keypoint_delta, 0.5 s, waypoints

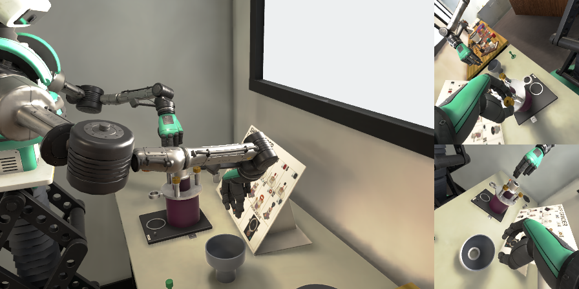R 33 455 750, 0 100 0, -37 1 93, 30, tips 14 24 124, 24 69 125, 6 69 126, -10 40 66, -22 39 59. L -179 425 1054, 0 100 0, -28 0 96, 18, tips 14 -29 124, 24 -61 125, 6 -62 125, -10 -43 56, -22 -42 51. Base. Camera 651, -1 35 94, 100 2 0

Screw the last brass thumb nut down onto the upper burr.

R500500500502500496498500504t500500500i500499500m500500500r500500500l500500500 L504506477508501486490501513t501490497i499505498m500506498r500500500l500500500 B500500500
